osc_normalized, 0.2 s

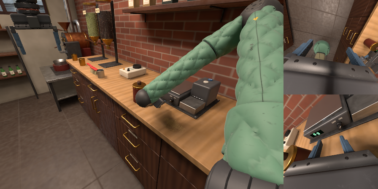R 591 -595 979, 27 -85 -45, -92 -10 -37, 57. L 811 -108 1292, 0 0 -100, 0 -100 0, 110. Camera 133 -64 1388, 67 -56 -48, -64 -77 0

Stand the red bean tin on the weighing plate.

[0.178, 0.192, 0.169, -0.043, 0.142, 0.167, -0.59, 0.000, 0.007, 0.000, 0.000, 0.000, 0.001, -1.00]
